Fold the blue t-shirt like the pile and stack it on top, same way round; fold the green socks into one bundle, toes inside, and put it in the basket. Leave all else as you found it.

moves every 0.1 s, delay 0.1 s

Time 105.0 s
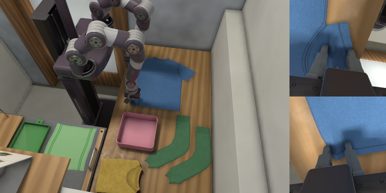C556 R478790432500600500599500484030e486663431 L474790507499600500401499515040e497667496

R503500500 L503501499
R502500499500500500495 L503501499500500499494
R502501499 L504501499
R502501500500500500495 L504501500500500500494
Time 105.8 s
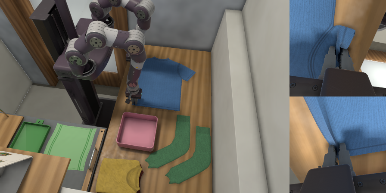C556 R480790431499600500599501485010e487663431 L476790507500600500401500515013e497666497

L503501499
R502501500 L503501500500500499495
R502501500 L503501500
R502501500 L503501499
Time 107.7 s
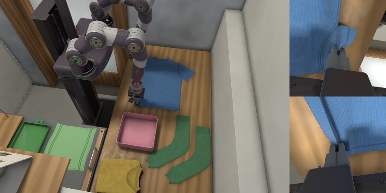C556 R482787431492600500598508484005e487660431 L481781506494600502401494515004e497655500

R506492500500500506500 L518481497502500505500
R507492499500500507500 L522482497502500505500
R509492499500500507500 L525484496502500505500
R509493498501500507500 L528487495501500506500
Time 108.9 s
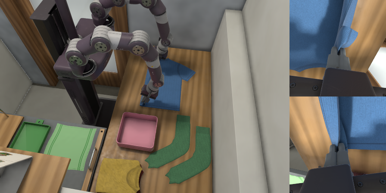C556 R494782429462593502591538485005e492663429 L514772501470595509406469514004e503654504

R503504500500500505500 L512515498501500503500
R503504500500500505500 L508515498501500503500
R502504500500500504500 L506514499501500503500
R501504500500500503500 L503513500500500503500
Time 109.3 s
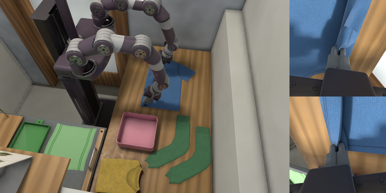C556 R496784429455589502588545485005e494669429 L520779500465593511408464513004e507665504

R500504500501500503500 L501511500500500502500
R499503500 L500508500
R499502500500500501500 L499505500501500501500
R499500500 L499502500
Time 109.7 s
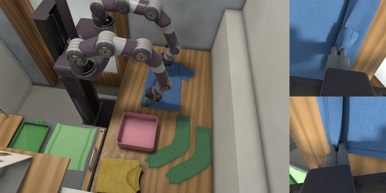C556 R497786429450587503586549486005e495673429 L521784500462592511409460513003e508672504

hold
R499499500500500500500
hold
R500499500500500500509 L499499500500500500510
R501498500 L501498500
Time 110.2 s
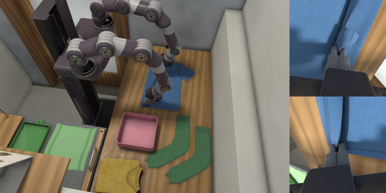C556 R497786429450587503585550485005e495673429 L521785500461591512409460513003e508673504

R502497500500500500510 L502497500500500500513
R503496499 L503496500499500499500
R504496499500500499505 L505496499499500498507
R505496499500500497500 L506496499499500498500
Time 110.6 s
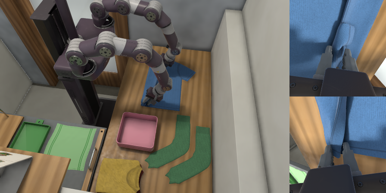C556 R498785429450587503585550485023e495673429 L522784499461592511409460513024e509673504

R506495499500500497500 L507496499499500498503
R507496499500500497500 L509496499499500497500
R508497499500500496504 L510497499499500496500
R509498499500500496500 L511497498499500496500
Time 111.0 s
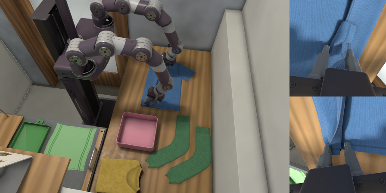C556 R501784428453588503587546486028e495671429 L526783499464593510408463514034e509672504

R510498499499500496500 L512497498499500496504
R511498498499500495500 L512498498499500495500
R512498498500500495500 L512498498498500495500
R512498498500500494500 L512497498498500495500
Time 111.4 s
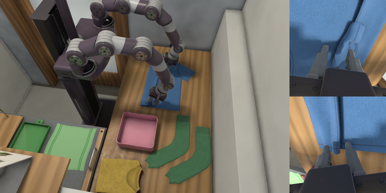C556 R506783427459591502590541485032e494670428 L531782498470595509406469514038e509671505

R512498498500500494504 L512497499498500494503
R512496498500500494500 L511496499499500494500
R512495498499500493500 L510494498499500494500
R511493498499500492500 L509492498498500494500
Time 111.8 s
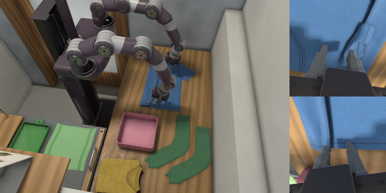C556 R511782426467594503593533485036e494668428 L537781497478597506404477515041e509670505

R512491499500500492500 L508491499498500494504
R512489499500500491500 L509489499498500494500
R513488498499500490503 L508488499498500494500
R513486497499500490500 L508487499498499493500
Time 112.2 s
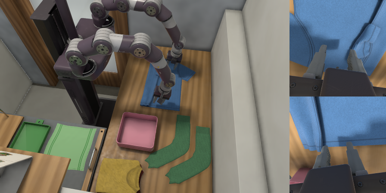C556 R517779426479598502596521485036e493663428 L541778497486599504402486515045e508665506

R513485498499500490500 L508486499498499493504
R513484498499500489500 L507485499498500493500
R512484498499500489500 L506485500499500494500
R507489499 L504490500499500496500
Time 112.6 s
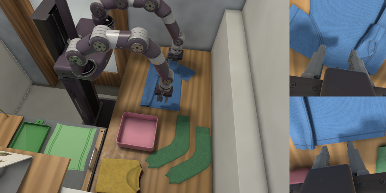C556 R523773425494600500599506485039e490656428 L545772496496600500401496515049e506659507

R502496500500500498500
hold
hold
B501500500
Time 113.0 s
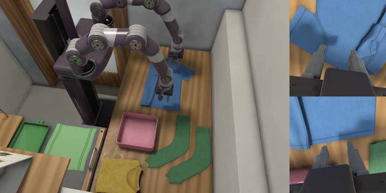C556 R525771424500600500599500485039e489653427 L546770496500600499401500515049e506656507

R499499500 B508500500
B520500500
B529500500
B528500500
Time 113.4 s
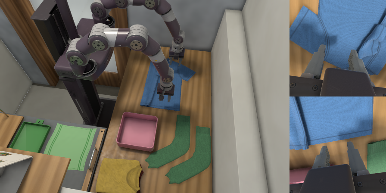C556 R528770424500600500599500485039e493654427 L549769495500600499401500515049e509656507

B518500500
hold
hold
hold
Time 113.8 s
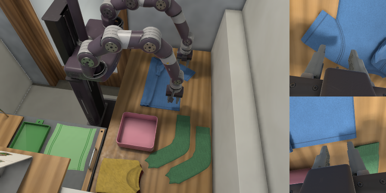C556 R539772422499600500599501485039e501653425 L559771494499600500401499515049e517656505

hold
hold
hold
hold
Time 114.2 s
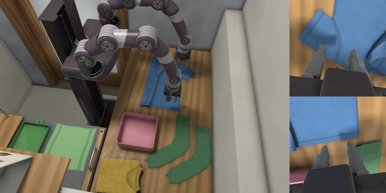C556 R537771422500600500599500485039e501654425 L557770494500600500401500515049e517656505

hold
hold
hold
R501502500 L502502500
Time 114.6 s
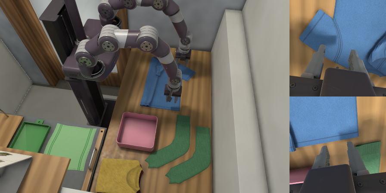C556 R537771422500600500599500485039e501653425 L557770494500600500401500515049e517656505

R502504500 L504505499
R504507500 L507508499
R505510500 L510510498500500499496
R505513500 L512513498
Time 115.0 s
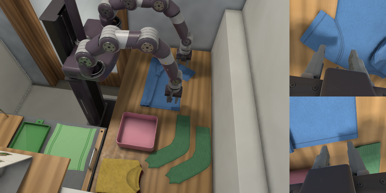C556 R538773422500600500599500485039e502655425 L559772494499600500401500515049e518659505

R506514499 L513515498500500500500
R507515499 L514516498
R507515499 L514516498500500499497
R507513500 L512515498
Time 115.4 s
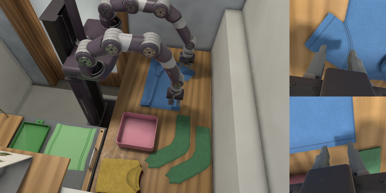C556 R541779422499600500599501485039e504662425 L565779493499600500401499515045e521669505

R506511500 L510512498
R503508500 L507509498
R502505500 L505505499
L502502500
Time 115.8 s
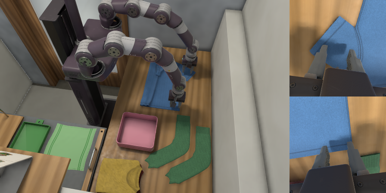C556 R544785422499600500599501485039e505668425 L570785492500600500401500515042e522678505

hold
hold
hold
hold
R499501500 L499500500
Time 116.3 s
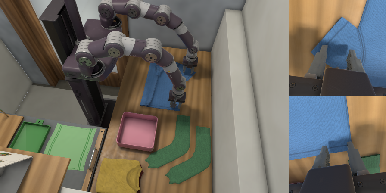C556 R544785422500600500599500485039e506669425 L571785492500600500401500515042e522680505

R499502500 L499502500
R499504500 L499504500
R499506500 L499505500
R498507500 L498506500
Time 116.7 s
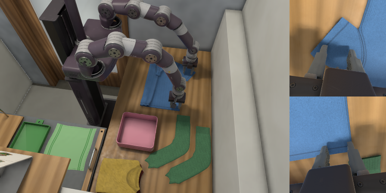C556 R544787422500600500599501485039e506670425 L571787492500600500401500515042e522681505

R499506500 L499506500
R499505500 L499505500
R499503500 L499503500
R499501500500500499497
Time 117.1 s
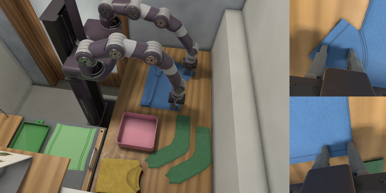C556 R544790422500600500599501485039e506673425 L571790492500600500401500515042e522684505

hold
L499499501
hold
hold
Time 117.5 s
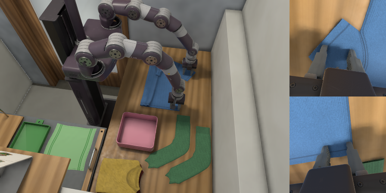C556 R544790422500600500599500485036e506673425 L571790492500600500401500515042e522684505

L499499500500500500497
R499499501500500500503
hold
R499499500500500500497
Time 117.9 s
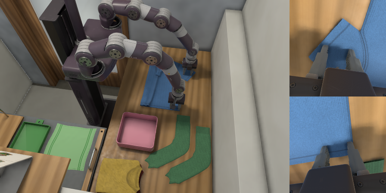C556 R544790422500600500599500485039e506673425 L571790492500600500401500515039e522685505

hold
hold
hold
L498499500500500500503
hold
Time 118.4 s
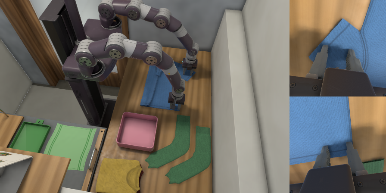C556 R544790422500600500599500485036e506673425 L571790492500600500401500515039e522685505

R499499500500500500503
L499499500500500500497
R499499500500500500497
hold
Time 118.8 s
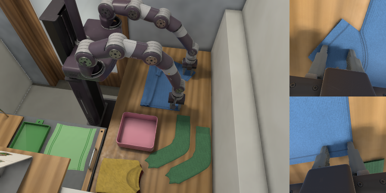C556 R544790422500600500599500485039e506673425 L571790492500600500401500515039e522685505

hold
R499499500500500500496
hold
R499499500500500500503
L499498501500500500503
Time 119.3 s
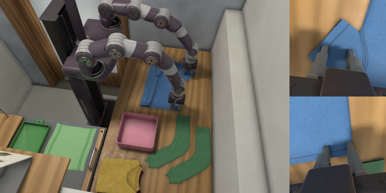C556 R544790422500600500599500485035e506674425 L571790492500600500401500515039e522685505

hold
L499499500500500500497
hold
hold
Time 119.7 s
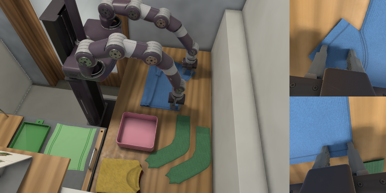C556 R544790422500600500599500485038e506674425 L571790492500600500401500515041e522685505

R499501500 L499501500
hold
hold
hold
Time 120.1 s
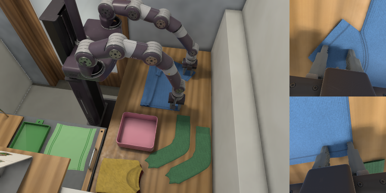C556 R544790422500600500599500485038e506674425 L571790492500600500401500515039e522685505

R499501500 L498501501500500500503
L498502501
R499501500
hold
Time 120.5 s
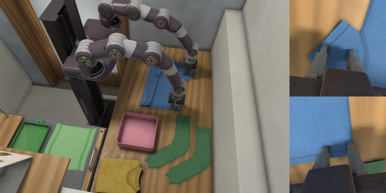C556 R544790422500600500599500485038e506674425 L571791492500600500401500515042e522686505

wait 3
R498501500
R497501501500500499496 L497501501500500500495
R497501501 L495501501
R497501500500500500495 L495501501500500500494
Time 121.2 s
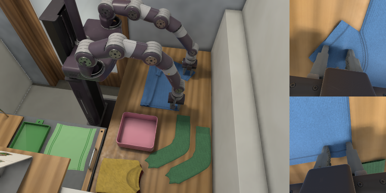C556 R544790422500600500599500485034e506674425 L571791492500600500401500515037e522685505

R496501501 L495501500
R496501501500500500495 L496502500500500500495
R495501501 L495501501
R496501500500500500495 L495501501500500500495
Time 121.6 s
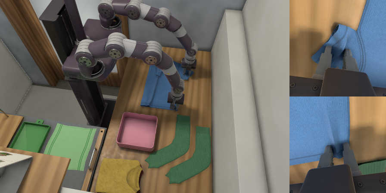C556 R543790422500600500599500485024e506673425 L570791492500600500401500515026e522684505

R496501500 L495502501
R496501501500500500496 L495502501500500501495
R496501501 L495501501
R496501501500500500495 L496501501500500500494
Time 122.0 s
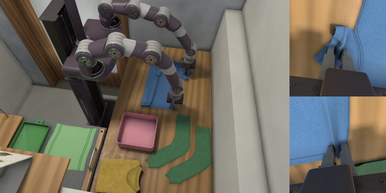C556 R542790422500600500599500484015e506673425 L568791492500600500401500515016e522683505

R496501501 L495502501
R496501500500500500497 L495502501500500500497
R495501500 L495501501
L495502501
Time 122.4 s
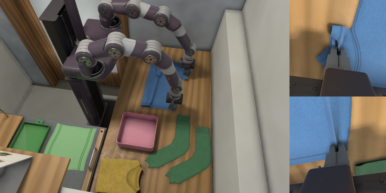C556 R541790422500600500599500484005e506672425 L567791492501600500401501515006e522682505

R497501501
hold
hold
L497502501501500501495
hold
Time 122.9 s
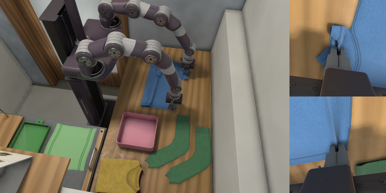C556 R540790422500600500599500484005e505672425 L567791492501600500401501515006e521681505

hold
hold
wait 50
R498500500500500499500 L498499500499500499500
R498499500 L498496500499500498500
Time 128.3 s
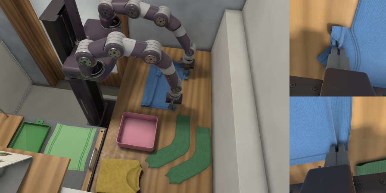C556 R540790422500600500599500484005e505672425 L567791492500600500401500515003e521681504

R498498501500500497500 L498492501499500497500
R497496501500500496500 L497488501499500496500
R497493500499500494500 L495484501499500495500
R497492500499500493500 L493482501499500494500
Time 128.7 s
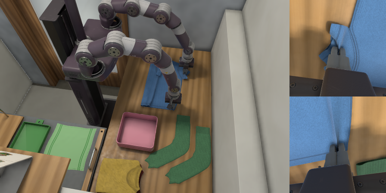C556 R540790422504600500599496484005e505670425 L566788492505600499401505515003e521676505

R497492501499500493500 L491480502498500493500
R495491501499500492500 L488479502498500493500
R494490501500499491500 L484478503498500492500
R492490502500499491500 L480479503498500491500
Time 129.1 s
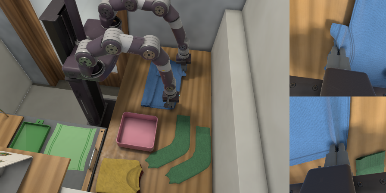C556 R539786423515599498598485485005e503665426 L563780493515599496402515515003e518663505

R491491501499500490500 L477480503497500491500
R490491502499500490500 L474481504497500491500
R489492502499500490500 L472485505497500490500
R489493502500500489500 L470489505497500490500
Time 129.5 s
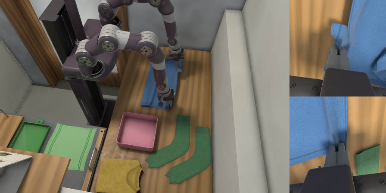C556 R535783423529596497594471485005e500660426 L553771494528596492405529514003e513651506

R489495502500500489500 L469493505497500490500
R488497502499500489500 L469497504497500490500
R489499502499500489500 L471502504497500490500
R490501502500500490500 L473507504496500490500
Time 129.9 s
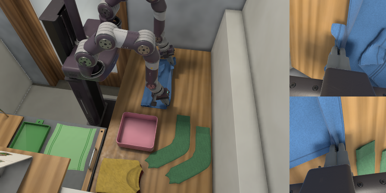C556 R531780424544590497589456486005e498659426 L540767496543590488411544512003e508646506

R491502501500500490500 L476511504496500491500
R492503501499500490500 L479513504497500491500
R493504501499500491500 L483515503497500491500
R495505501499500492500 L487515502497501491500
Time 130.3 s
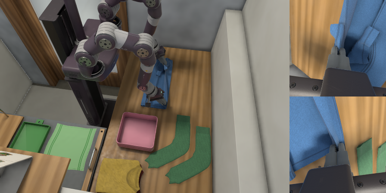C556 R527781424557582496581443486005e497664426 L530771498554582483418556510003e508655505

R496505501500500492500 L490515501497501492500
R497505501500500492500 L492515501498500493500
R497504500500500494500 L495514501498500494500
R498504500499500495500 L497511501498500495500
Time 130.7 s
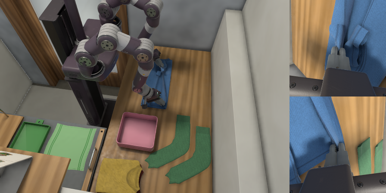C556 R526784425566575496574434486005e496672426 L526778499563575480425565508003e509669504

R499503500499500496500 L497508501499500497500
R499501501500500497500 L498506501500500498500
R499500500
L499500500500500499500
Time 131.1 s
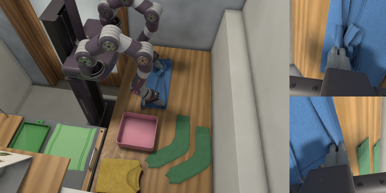C556 R525785425570571495570430487005e496676427 L525782499567571479428569507003e509676504

hold
hold
hold
hold
R499499500500500507500 L499500500502500507500
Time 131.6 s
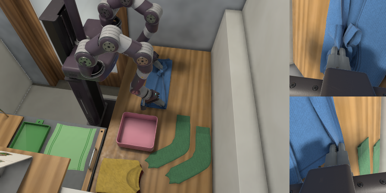C556 R525785425571571495570430487005e496676426 L525782499567571479429570507003e509677504

R499499500501500515500 L499500500504500514500
R500498500501500517500 L499499500505500517500
R499498500501500517500 L498499500505500517500
R498499501501500518500 L498499500505500517500
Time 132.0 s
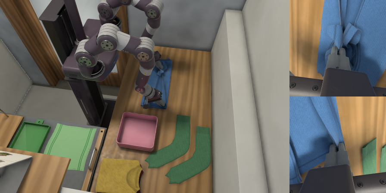C556 R525785425556583496582444486005e497669426 L525783499553583483417555510003e510669504

R498499500501500518500 L498499500506500517500
R498499500501500517500 L498499501506500516500
R498498500501500516505 L498499500505500516510
R497499500501500517500 L496499500505500517508
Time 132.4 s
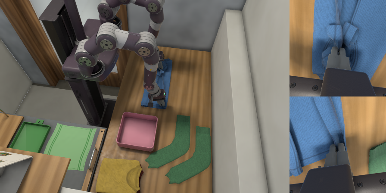C556 R524785425533594498593467485006e498662427 L524783499532594490407533514003e510660503

R496499501501500517508 L494499501505500516511
R495499501501500515500 L493500501505500515500
R494500501501500514500 L492500501504500513500
R493500501501500512500 L491500501503500510500
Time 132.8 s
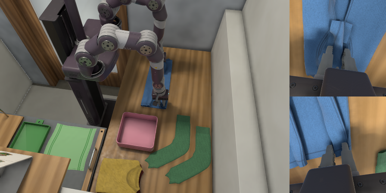C556 R523785425510599499598490485018e500660427 L522783499509600497402510515022e511656503

R493499501500500509500 L490499501502500508500
R492499501500500507500 L489499501502500507500
R490499501501500507500 L488499502502500506500
R489499502501501507500 L488500503502500505500
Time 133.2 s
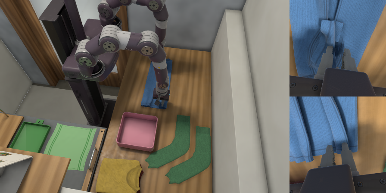C556 R520785425496600500599503485018e501661427 L518783500498600501401498516022e512656502

R490500502500500506500 L487500502502500505500
R490500502500500506500 L487500502502500505500
R490499501500500505500 L487499502502500504500
R491499501500500504500 L488499502501500503500
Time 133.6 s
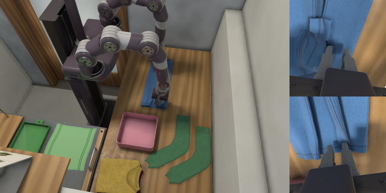C556 R516785426487599501598513485018e502661427 L513783501490599504402490515022e512656501

R491499502500500503500 L489499502501500502500
R492500502500500502500 L490500502501500502500
R494499501 L492499501
R496496500 L493497501
